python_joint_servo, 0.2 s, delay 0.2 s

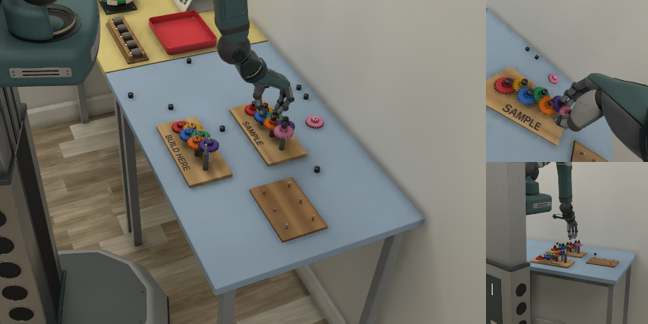R joints -12 62 112 -30 -1, 554 124 121, 0 -1 -100, 97 23 0, 29, tips 15 25 124, 24 69 125, 6 69 125. Torso joints 825. Base. Camera 280 -1133 1096, 12 73 -67, 99 -12 6
arm.servo_j([-0.218, 1.074, 1.946, -0.523, -0.018])
arm.gripper.move(0.029)
arm.move_thumb(0.015, 0.025, 0.124)
arm.move_index(0.024, 0.069, 0.125)
arm.move_middle(0.006, 0.069, 0.125)
torso.move(0.825)
base.move(0.000, 0.000, 0.000)

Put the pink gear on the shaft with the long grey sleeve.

arm.servo_j([-0.263, 1.247, 1.538, -0.289, -0.002])
arm.move_thumb(0.015, 0.024, 0.124)
